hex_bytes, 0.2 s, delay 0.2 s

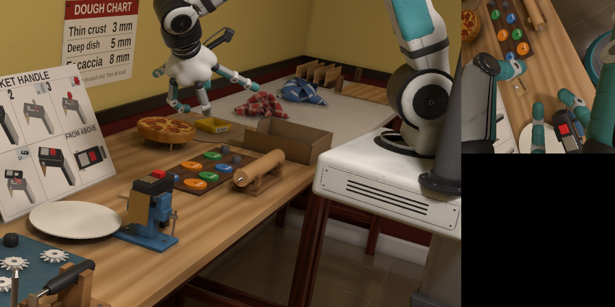R -16 344 1488, 26 76 60, -21 65 -73, 58, tips 0 -37 146, 113 -37 129, 22 30 146, -22 30 146, -113 -37 129. Base. Camera 640, 4 29 95, 99 -14 0

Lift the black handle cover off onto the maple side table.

7FA8A87FA74687A9F69EC800800800800800800800800800800800800800800800800800800
